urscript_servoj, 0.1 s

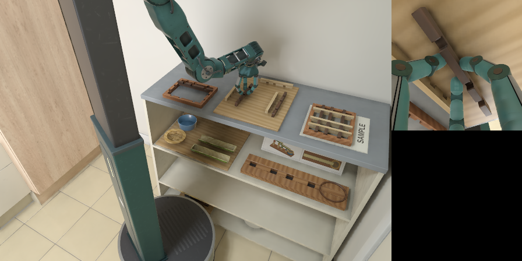R joints -1 21 75 34 -74 120, 537 66 36, 0 0 -100, -54 -84 0, 24, tips 0 -24 153, 11 7 154, -21 12 152. Torso joints 845. Base. Camera -279 -787 756, 40 65 -64, 84 -54 -2
servoj([-0.0149, 0.3657, 1.3147, 0.5928, -1.2978, 2.1029])
rq_move(213)
set_thumb([0.000, -0.024, 0.153])
set_index([0.011, 0.007, 0.154])
set_middle([-0.021, 0.012, 0.152])
set_torso([0.845])
set_base([0.000, 0.000, 0.0000])

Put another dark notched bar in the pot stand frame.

servoj([-0.0145, 0.3729, 1.3974, 0.6079, -1.4160, 2.0891])
rq_move(239)
set_thumb([0.000, -0.022, 0.152])
set_index([0.005, 0.003, 0.151])
set_middle([-0.018, 0.010, 0.150])
set_base([0.000, 0.000, 0.0003])
